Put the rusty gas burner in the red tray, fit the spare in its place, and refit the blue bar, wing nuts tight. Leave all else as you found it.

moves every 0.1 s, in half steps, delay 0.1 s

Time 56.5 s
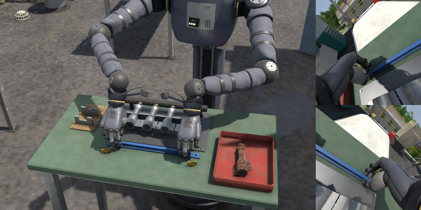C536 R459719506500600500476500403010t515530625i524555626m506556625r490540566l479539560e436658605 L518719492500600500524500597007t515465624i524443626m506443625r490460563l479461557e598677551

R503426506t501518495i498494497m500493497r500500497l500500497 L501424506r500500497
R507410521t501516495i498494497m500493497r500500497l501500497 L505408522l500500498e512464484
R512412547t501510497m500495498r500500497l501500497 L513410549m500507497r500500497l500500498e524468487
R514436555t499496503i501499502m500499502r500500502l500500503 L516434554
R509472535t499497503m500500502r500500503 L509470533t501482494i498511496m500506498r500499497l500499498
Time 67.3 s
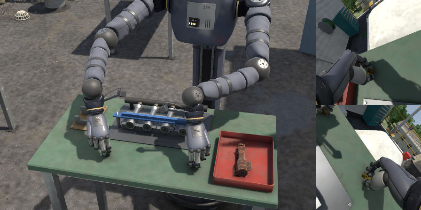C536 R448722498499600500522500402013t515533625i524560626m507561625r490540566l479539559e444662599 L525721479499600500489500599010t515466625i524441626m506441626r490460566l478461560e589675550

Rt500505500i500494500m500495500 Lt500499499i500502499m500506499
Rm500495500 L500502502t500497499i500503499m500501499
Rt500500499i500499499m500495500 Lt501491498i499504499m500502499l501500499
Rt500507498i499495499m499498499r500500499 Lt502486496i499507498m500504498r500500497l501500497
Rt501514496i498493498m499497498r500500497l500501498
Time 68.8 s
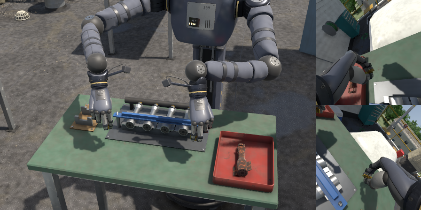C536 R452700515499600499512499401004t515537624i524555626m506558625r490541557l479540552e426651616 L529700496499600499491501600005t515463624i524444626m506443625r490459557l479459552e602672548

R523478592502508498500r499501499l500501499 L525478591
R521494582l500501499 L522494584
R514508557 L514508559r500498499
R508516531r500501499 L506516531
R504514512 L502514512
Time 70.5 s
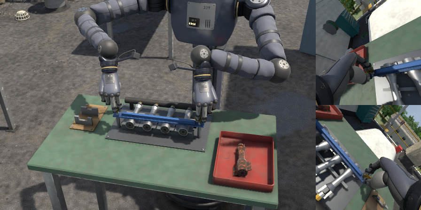C536 R457701533500600500508500400004t515537624i524554625m507558625r490543556l478542551e419650629 L533702515500600500492500600005t515463624i524444626m506443625r490457556l478459551e608677551

R500516500 L500514500
R500514500 L500514500
hold
Rt502512496i498495498m499493496r500501500 L500502500
hold
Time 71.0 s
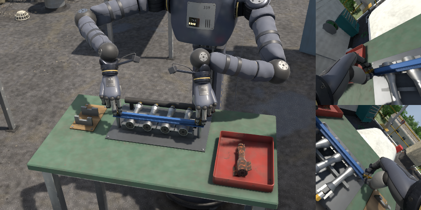C536 R457704533500600500508500400005t515536624i524554625m506557625r490543556l478542551e419652629 L533704515500600500492500600005t515464624i524444625m506443625r490457556l478459551e609678551

hold
Rt501506498i499497499m500497499 L500500500t501493498i499504499m500504499
R500498500t500501500i501500500m501500500r500499500 L500498500t499500500i500501500m500501500
Rt500499500i500501500m500502500 Lt500502500i500499500m500499500
R500496500t500498500i500503500m500503500 L500498500t500502500i500497500m500497500
R502496498504504501500t500497500i500504500m500504500 L500498498504504499500t500503500i500496500m500496500
R499498496510508501500t501492500i501512500m500507500r500499502l500499501 L499500496510508501500t500507500i500491500m500492500r500501502l500501502
R499502494518512500500t500486499i502521499m500514500r500497503l501498505 L501502494518512500500t500514500i500485500m500485500r500500504l501503503
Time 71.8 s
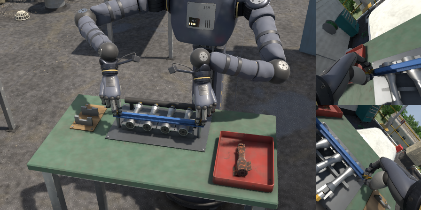C536 R457704533500600502506502400012t515532625i524557625m506561625r490542556l478542551e420651627 L533704514500600502494498600013t515468625i524440626m506439626r490457556l478459551e609677551

R499504492522514499500t500488499i499519499r500499506l500499504 L503504492522516499500m500488500r500501504l501502505
R497506490524518499500t500493500i499508500r500499504l500499503 L501504492526518498500r500503504
R497506492526520498500r500500503l501499504 L501504492526520498500r500503504e497484492
R497504492528520498500r500500502l501499504 L499502492526520498500i499499500r500501504l500500502e493482491
R497504492528518498500i500498500r500500502 L501504490526518498500r500499503
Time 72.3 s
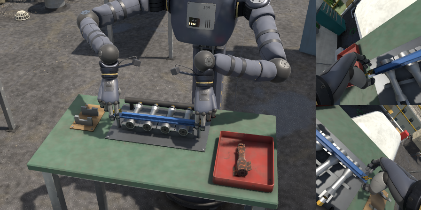C536 R456705532504597523491524403041t515519624i524575625m506574625r490540562l479539557e425649617 L534705513504597523509476597039t514480625i524426626m506426626r490460563l479461556e608674550

R497504492524516499500r500500502 L499506490524516499500r500500502l500500502
R497504490520514499500r500500502l500500501e525488464 L499504490520514497500r500500502
R497502490514510498500r500500502 L499502490514510498500l500500502
R499500490508506499500 L501500490508506499500
R507500489 L506500487
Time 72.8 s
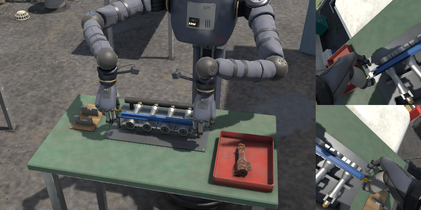C536 R456706530510591540479541411040t515519624i524574625m506574625r490540565l479539559e431648608 L533706511510591540520459589040t514481625i523426626m506426626r490460566l478461559e604671548

R514500488 L512500484
R516500486 L512500482500500500500l501500500
R514500484 L507500481
R509498481t504503500 L503500477t498496499
R505498477t504505499 L499500478
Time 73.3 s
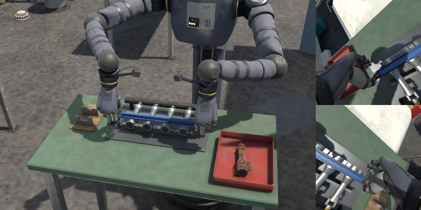C536 R458706527510591541479542412044t512515625i524574625m506574625r490540566l479539559e434648605 L535705507510591541521458588044t516485625i523426626m506426626r490460566l479461560e604670548

R499498476t505507499 L493500481t498493499
R491500479 L486500484t500492499
R484500484t502508499 L480498489t501492499
R481498491 L479494495
R481496497t499506500 L478494501t503494500
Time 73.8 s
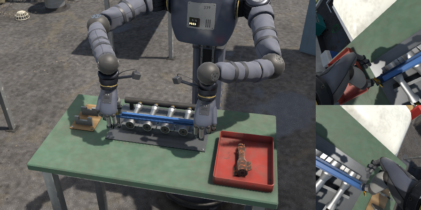C536 R457705522510591541479542412041t518518624i524574625m506574625r490540566l479539559e437648602 L533705504510591541521458588040t513481624i523426626m506426626r490460566l479461560e601669547

R480494501t497504500 L481494507t503496500
R481496507t496502500 L484496512t504498500
R483496510t495500500 L486500516
R486498516t494498500 L491502519t504502500
R489500520t494497500 L495502521t505503501
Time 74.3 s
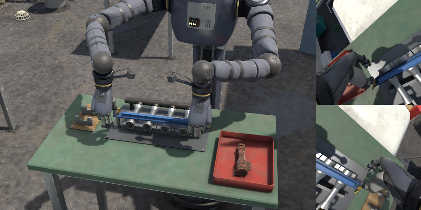C536 R453704523510591541479542412034t518525624i524574625m506574625r490540566l479539559e435647604 L529704506510591540521458588034t513475623i523426626m506426626r490460566l479461560e598669547

R495504521t495496500 L501504522t505505501
R501504520t496494500 L505506522t504506501
R509506519t497494501 L510508517t502507501
R513510518t497493501 L516508514t500508501
R516508516t499492501 L522508511t499509501
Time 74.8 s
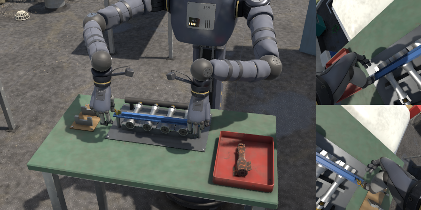C536 R452705527510591541479542412036t512523624i524574625m506574625r490540566l479539559e432648608 L530705510510591540521458588035t519476624i523426626m506426626r490460566l479461560e600671548

R519502509t501493501 L523504505t497509501
R522500501t503494501 L524500497t496507501
R524498497t504494501 L523498493t494506501
R523498493t505495500 L521498489t493504500
R523496489t506497500 L516500484t492502500
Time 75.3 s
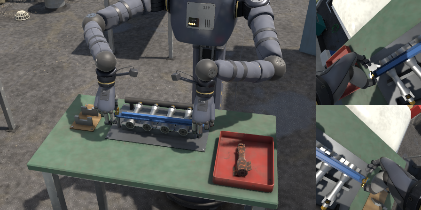C536 R456706529510591541479542412042t510517624i524574625m506574625r490540566l479539559e432649607 L534706510510591541521458588044t519485625i523426626m506426626r490460566l479461560e604672548

R518496483t508499500 L511500480t493499499
R513496480t508502500 L507500477t494496499
R505498479t507505500e514492484 L499500478t495494499
R499498480t505507500 L493500481t497492499
R493498481t503508500 L488500484t499492499
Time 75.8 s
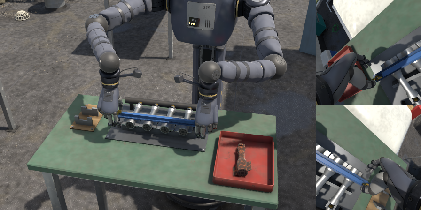C536 R458706525510591541479542412047t517512625i524574625m506574625r490540566l479539559e436648603 L535706506510591541521458588046t512487625i523426626m506426626r490460566l479461560e602670548

R489500481t502509500 L484498488t501491499
R484498486t500509500 L481494493t502491499
R481498493t498509499 L480492499t504492500
R480496499t497507499 L480494505t505494500
R480496505t496505499 L483496510t505496500
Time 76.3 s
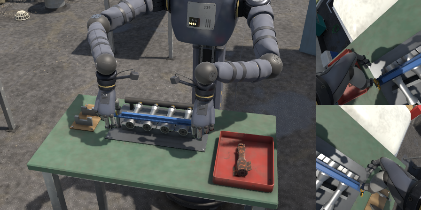C536 R455705522510591541479542412038t520522625i524574625m506574625r490540566l479539559e437648602 L531705504510591541521458588037t511478624i523426626m506426626r490460566l479461560e598669547

R483496510t495501499 L486498516t506498500
R486498514t494499500 L488500518t506500500
R488500518t493497500 L495502519t506502501
R495502519t494496500 L499502520t506504501
R498502516t495495500 L502504518t505505501
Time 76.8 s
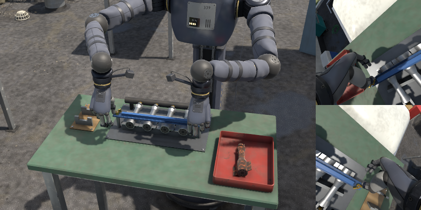C536 R452704524510591541479542412034t516525624i524574625m506574625r490540566l479539559e434648605 L529704507510591540521458588034t515475624i523426626m506426626r490460566l479461560e598670548

R502500512t496494501 L504506512t503506501
Rt497493501 Lt502507501
Rt497492501 Lt500508501
Rt499492501 Lt499509501
Rt499492501 Lt498509501
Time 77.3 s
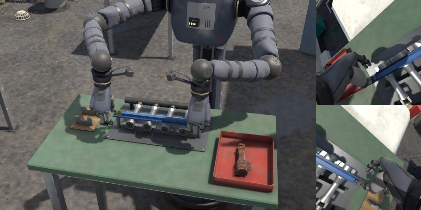C536 R452705526510591541479542412037t513523624i524574625m506574625r490540566l479539559e433648606 L529705508510591541521458588035t519476624i523426626m506426626r490460566l479461560e598671548

Rt500492501 Lt497509501
Lt497509501
Rt501494500 Lt497508500
Rt502494500 Lt497507500
Lt497506500
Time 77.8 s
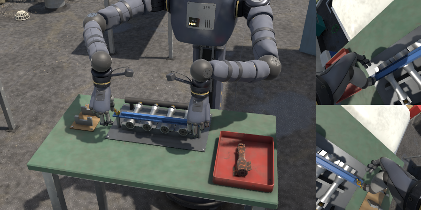C536 R452705526510591541479542412040t513519624i524574625m506574625r490540566l479539559e433648606 L529705509510591541521458588041t517482625i523426626m506426626r490460566l479461560e599671548

Rt502495500 Lt496504500
Rt503496500
R505500503 L505500503t496502500
R507504509t503497501 L511502509e514500500
R512506514t503498501 L516506512t497501500e522502501
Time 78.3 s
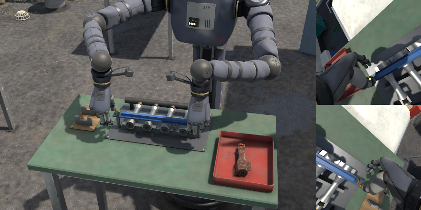C536 R452705526510591541479542412042t514517624i524574625m506574625r490540566l479539559e432648607 L529705509510591541521458588042t515483625i523426626m506426626r490460566l479461560e600671548

R516506516t503499501 L519504509
R520504511t503499500 L521500503t497501500
R523502505t503499500 L524500497t497500500
R522500499t504499500 L521500493
R523500493 L518500487
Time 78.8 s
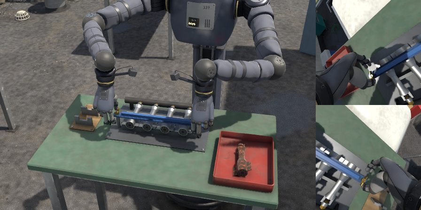C536 R455706529510591541479542412041t514518624i524574625m506574625r490540566l479539559e431648608 L533706510510591541521458588042t516483625i523426626m506426626r490460566l479461560e603671548

R520498487t504500500 L514500482t496498499
R516496484t505501500 L509500481
R511496480t505503500 L505500479t496496499
R507496479t504504500 L499500478t497495499
R501498478t503506500 L493500481t499494499
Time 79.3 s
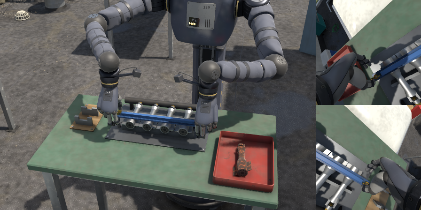C536 R459706526510591541479542412044t516515625i524574625m506574625r490540566l479539559e435649604 L535706507510591541521458588044t513485624i523426626m506426626r490460566l479461560e604670548

R493500479t502507500 L488498484t500493500
R488500484 L484498488t501493500
R484500488t499507499 L483494492t502493500
R481498493t498506499 L481492497t504494500
R482498498t496506499 L480492503
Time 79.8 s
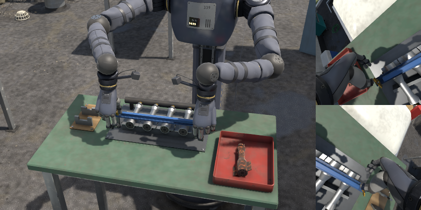C536 R457705522510591541479542412040t520519625i524574625m506574625r490540566l479539559e437649602 L532705504510591541521458588038t511479624i523426626m506426626r490460566l479461560e599668547

R480498503e493490507 L481494509t505497500
R481498509t495502499 L484496512t505499500
R484496512t495500500 L488498516t506501500
R488500516t494498500 L493500519
R491502519t494496500 L497502523t506504500
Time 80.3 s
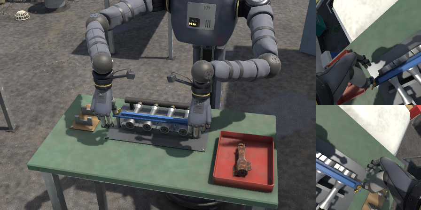C536 R452705523510591541479542412034t517525624i524574625m506574625r490540566l479539559e435647604 L529704506510591540521458588034t514475624i523426626m506426626r490460566l479461560e598669547

R497502521t496495500 L503506522t504505500
R503502520t497494500 L509510519t503506501
R509506519t497493501 L512510514t501507501
R512510516t498492501 L516510514t500508501
R516508514t500492501 L520510511t498508501
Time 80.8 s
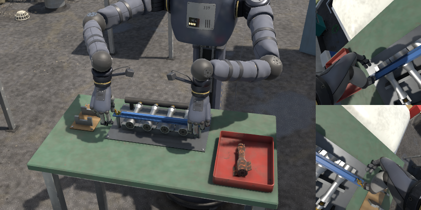C536 R452706528510591541479542412036t512523624i524574625m506574625r490540566l479539559e432648608 L530705510510591541521458588036t520477624i523426626m506426626r490460566l479461560e601671548

R519502507t502493501 L521504503t496508501
R522500501t503494501 L524498497t495506501
R524498497t504495501 L523498493t494505501
R523496493t505496501 L518498487t493503500
R521496489t506498501 L516500484
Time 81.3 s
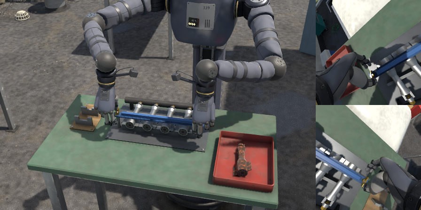C536 R456706529510591541479542412042t510517624i524574625m506574625r490540566l479539559e432648607 L534706510510591541521458588044t519485625i523426626m506426626r490460566l479461560e604672548

R516494484t507500500 L511500480t494498499
R511492480t507502500 L505500477t495496499
R507494479t507504500 L499498478t495494499
R501498480t505507500 L493498481t497493499
R493498481t504508499 L490498483t499492500
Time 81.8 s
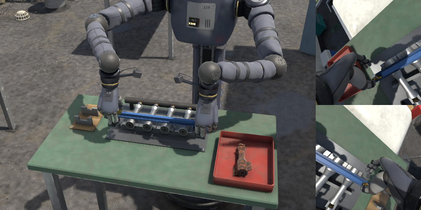C536 R459706525510591541479542412047t516512625i524574625m506574625r490540566l479539559e436648603 L535706506510591541521458588046t512486624i523426626m506426626r490460566l479461560e603670548

R490500483t502509499 L484498486t501491500
R486500486t500509499 L483494490t502491500
R483500490t498509499 L481492497t503492499
R481498497t497508499 L480492505t504494499
R480496503t496506499 L481492509t505496500
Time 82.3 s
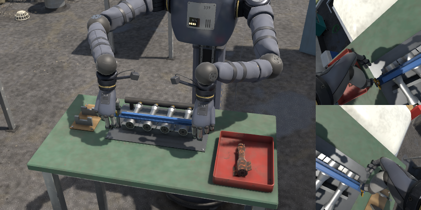C536 R456705522510591541479542412039t520520624i524574625m506574625r490540566l479539559e437648602 L531705504510591541521458588037t511478624i523426626m506426626r490460566l479461560e598669547

R481496509t495503500 L486496512
R484498512t495500500 L488500516t505501500
R488500516t494498500 L493504519t506502500
R493502519t494497500 L497506521t506504501
R498504518t496495500 L503510520t505505501
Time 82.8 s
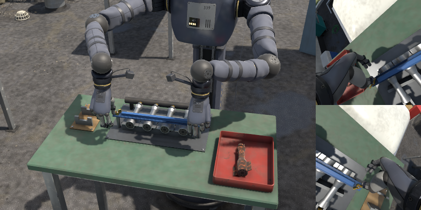C536 R452705524510591541479542412033t516526624i524574625m506574625r490540566l479539559e435648604 L529704506510591540521458588034t514475623i523426626m506426626r490460566l479461560e597669547

R500506518t497494501 L506510517t503506501
R504504516496500501500t497493501 L508506515496500501500t502507501e520504501
R506502513492500503500t498492501 L508506513492500501500t501508501
R510502513490500503500t499492501 L512506514490500501500t499509501
R514502514490500501500t500492501e483494521 L518506514490500501500t498508501
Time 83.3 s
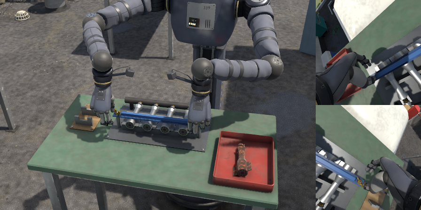C536 R452706527508592537478538410037t512523624i524574625m506574625r490540566l479539559e430649610 L529705510509592537522462590037t519478624i523426626m506426626r490460566l479461560e602671548

R518500512490500501500t501493501e485494520 L521502507488500504500t497507501
R523496507488500502500t503494500 L522498499488500504500t496506501
R524494501488500502500t504495500 L522496495488500502500t495504500
R524496497490498501500 L519496491490500501500t494503500
R521496493490500501500t506497501 L516496488490500503500t494501500
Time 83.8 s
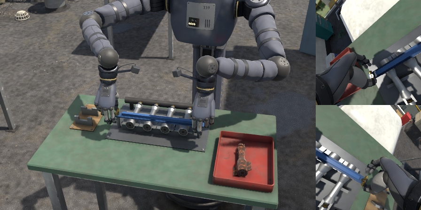C536 R456706529507596528477529407042t511517624i524574625m506574625r490540566l479539559e428648613 L533705510507596528522471593043t519484625i523426626m506426626r490460566l479461560e609673549

R519494489490500501500 L514496486490500503500t493499499
R515494490490500503500t508500501 L512496484492500501500t492498499
R514496488t509502500 L508498485494500501500t492495499
Rt510504500 L508498487t491493499
R513498492498500498500t511506500 Lt492491499
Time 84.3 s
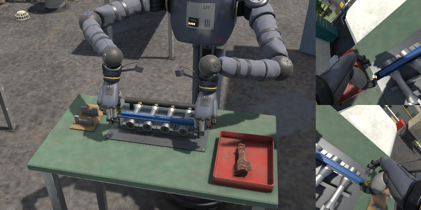C536 R457705527504597522477522405047t510513624i524574625m506574625r490540566l479539559e428648613 L534705508506597522523478595047t517488625i523426626m506426626r490460566l479461560e611673550

Rt512508500 L509498491498500500500t492490498
Rt512509500 Lt492488498
Rt513511499 Lt492487498
Rt513511499 Lt492487498
Rt513512499 Lt492486498
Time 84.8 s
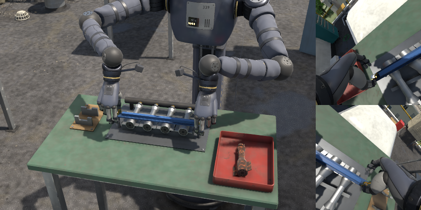C536 R457705527505598521478522405045t513514625i524574625m506574625r490540566l479539559e427649613 L534705508505598521523479595045t516486625i523426626m506426626r490460566l479461560e611673550

Rt512512499 Lt492485498
Rt512513498 Lt492485497
R513498490t512513498 Lt493485497
R513498490496502501500t512514498 L510498486498500500500t493484497
R514496488490502501500t512514498 L508498485496500501500
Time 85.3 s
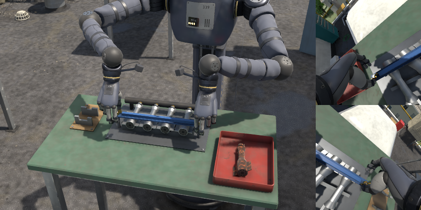C536 R457705527505598521478521405043t514516624i524574625m506574625r490540566l479539559e427649614 L534705509505598521523479595043t515484625i523426626m506426626r490460566l479461560e611673550

R514494484488500502500t512515498 L507498481492500503500t493484497
R513496478490500501500 L507496477490500503500t494483496
R513496474490500501500t513516497 L504496473488500504500t495482496
R510496472490502501500t513518497 L502496471488500504500t495481496
R508496473490502501500t513521497 L502496471488500502500t496478496
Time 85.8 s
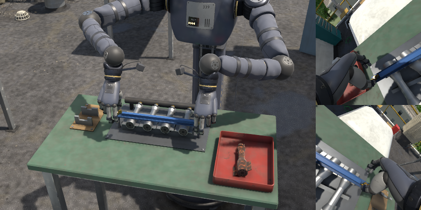C536 R457704526502599513477513403047t514512625i524574625m506574625r490540566l479539559e426649615 L534704507503599513524486596046t513487625i523426626m506426626r490460566l479461560e612674550

R508496473490500501500t513524496 L500496472488498502500t497476496
R506496473492500501500t513527496 Lt498473495
Rt513529495 L502498473496500503500t499470495
Rt512532494 Lt500469494
Rt512534494 Lt501467493
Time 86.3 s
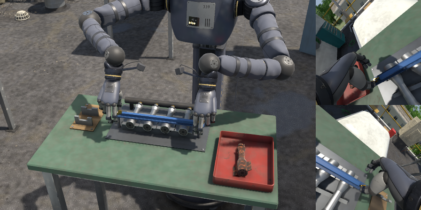C536 R457704525501600508478508403050t515509625i524574625m506574625r490540566l479539559e426650616 L533704507502600507523492597049t511490625i523426626m506426626r490460566l479461560e613675551

Rt512535493 Lt502465493
Rt511537492 Lt503464492
Rt511538491 Lt503463491
Rt511539491 Lt504462491
Rt511539490 Lt505461490
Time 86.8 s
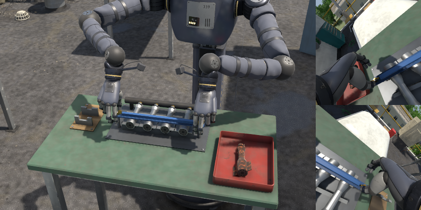C536 R457704525501600508478508403049t516511625i524574625m506574625r490540566l479539559e426650616 L533704507502600507524493597046t511487624i523426626m506426626r490460566l479461560e613675551

hold
Rt510534491i500505500m500504500 Lt505465491i500498500m500497500
R507494481t510526494i500513500m500513500 L503494479t505474494i500489500m500489500
R507490491t510518498i500519500m500518500 L506490487t505483498i500481500m500481500
R508480497t510515499 L507482495t505487499
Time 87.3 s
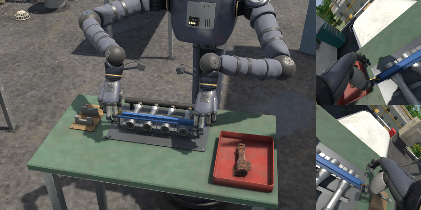C536 R457704526501600508478508403055t516513624i524583625m506583625r490540566l479539559e425650616 L534704507502600507524493597051t513485624i523419626m506419626r490460566l479461560e613675551

R508472503t509511500 L506472503t503490499
R508462499t507509500 L504462499t503494500
R503458492t503502500 L499458490t502501501
R495444495502502500500t493483500e501468494 L499446494502500500500t499518501
R489428508504500499500t491480500 L505428505504500499500t498520500
